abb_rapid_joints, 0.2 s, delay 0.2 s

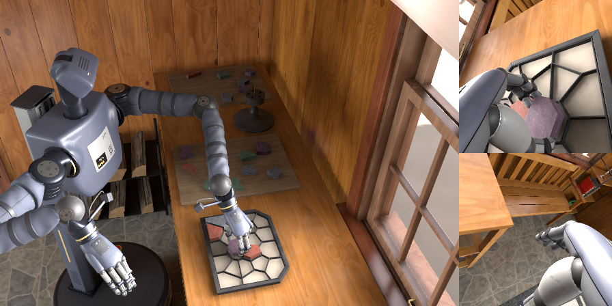R joints 66 98 -42 129 80 -82 50, 404 -416 1086, 0 0 -100, 96 -29 0, 96, tips 15 -12 123, 21 106 124, 4 106 125, -13 107 122, -28 104 102. L joints 94 10 -113 76 70 -40 48, 625 -56 872, 1 1 -100, -83 55 0, 53, tips 15 -11 125, 24 -82 126, 6 -76 125, -10 -43 56, -22 -42 51. Torso joints 662. Base. Camera 940 -1029 2143, -25 72 -64, 94 33 0
T_ROB_R: MoveAbsJ [66.0,98.1,-42.3,129.0,79.5,-82.1,49.8], vmax, fine, tool0;
T_ROB_R: g_MoveTo 96.0;
T_ROB_R: Set_thumb [15.0,-12.0,123.1];
T_ROB_R: Set_index [21.1,105.7,124.2];
T_ROB_R: Set_middle [4.0,106.3,125.3];
T_ROB_R: Set_ring [-12.5,106.7,121.6];
T_ROB_R: Set_little [-28.1,104.4,102.2];
T_ROB_L: MoveAbsJ [93.7,10.2,-113.3,76.4,70.5,-39.6,47.8], vmax, fine, tool0;
T_ROB_L: g_MoveTo 52.9;
T_ROB_L: Set_thumb [15.3,-11.2,124.5];
T_ROB_L: Set_index [23.7,-82.2,125.6];
T_ROB_L: Set_middle [5.8,-75.9,125.4];
T_ROB_L: Set_ring [-10.4,-42.6,55.7];
T_ROB_L: Set_little [-22.0,-41.7,51.0];
Set_torso [661.8];
Set_base [0.0,0.0,0.0];

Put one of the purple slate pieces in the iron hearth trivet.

T_ROB_L: MoveAbsJ [93.5,10.1,-113.6,76.6,69.2,-39.5,48.7], vmax, fine, tool0;
T_ROB_L: g_MoveTo 38.1;
T_ROB_L: Set_thumb [16.1,-26.0,123.3];
T_ROB_L: Set_index [22.9,-75.8,125.2];
T_ROB_L: Set_middle [6.0,-68.7,124.1];
T_ROB_L: Set_ring [-10.6,-42.9,55.4];
T_ROB_L: Set_little [-21.5,-41.7,50.9];
